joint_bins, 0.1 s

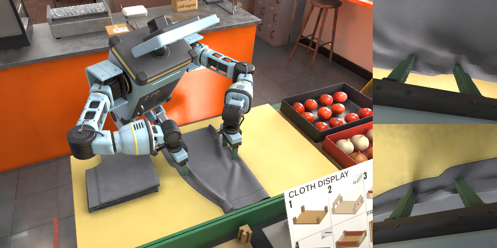R joints 120 52 -93 116 -92 78 -11, 475 -200 816, 5 15 -99, -97 26 -1, 78. L joints 118 10 -89 76 85 -90 -48, 564 15 817, 1 1 -100, -92 40 0, 78. Torso joints 323. Base. Camera 1082 -714 1702, -57 52 -64, 69 72 -3

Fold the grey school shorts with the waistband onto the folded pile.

128 128 128 128 128 128 128 171 128 128 128 128 128 128 128 169 128 128 128 128
